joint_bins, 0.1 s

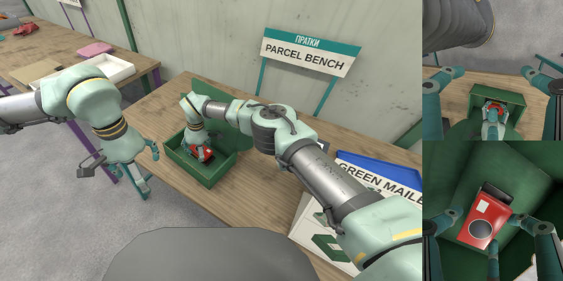R joints 79 -8 -105 43 -114 87 68, 581 55 55, 0 -1 -100, -75 66 0, 70, tips 0 -61 147, 29 18 147, -29 18 147. L joints 85 49 -79 130 -121 114 134, 368 188 239, -5 -9 -99, 0 100 -9, 100, tips 0 58 147, 50 -29 147, -50 -28 147. Torso joints 427. Base. Head 0 48. Camera 106 2 660, 67 0 -75, 0 -100 0

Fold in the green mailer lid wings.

130 129 128 131 128 129 129 125 128 128 128 128 128 128 128 128 128 128 128 128 128 128 128 128 179 128 128 128 128 128 128 128 128 128 128 128 128 128 128 128
